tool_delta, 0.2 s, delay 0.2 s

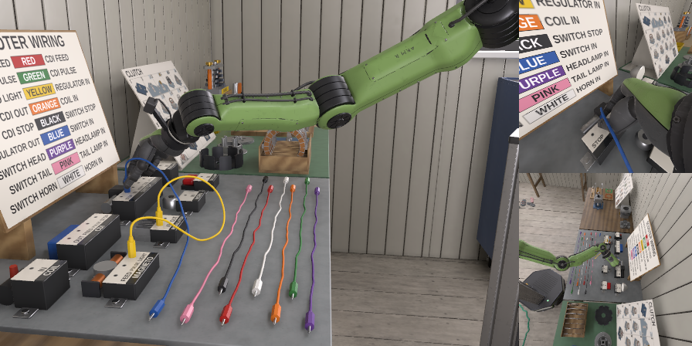R -266 290 944, -56 81 -19, -33 -1 94, 0, tips 16 36 124, 16 56 126, 7 44 63, -10 42 56. Base. Camera 358, 0 28 96, 100 0 0

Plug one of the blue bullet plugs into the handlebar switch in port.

R503501497499498501500t501509497i502490497m500501500r500501500 B500500500
